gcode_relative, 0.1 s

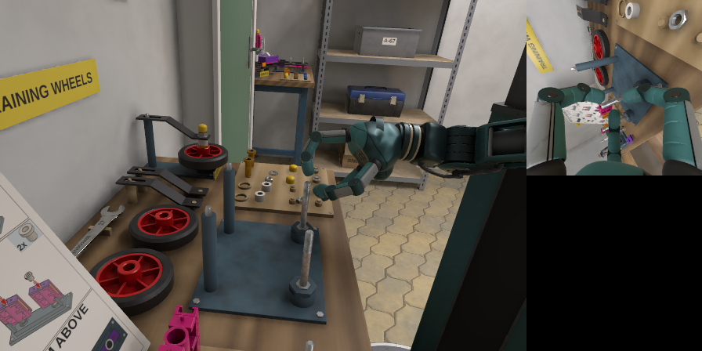R 305 -157 83, 85 -19 -49, -26 66 -70, 30, tips 0 -24 136, 20 11 137, -20 12 137. Base. Camera 615 217 329, -46 -78 -43, -87 49 4

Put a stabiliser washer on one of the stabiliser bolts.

G91 G1 X-4.6 Y-8.2 Z1.8 A-0.7 B2.4 C2.3 S29.9
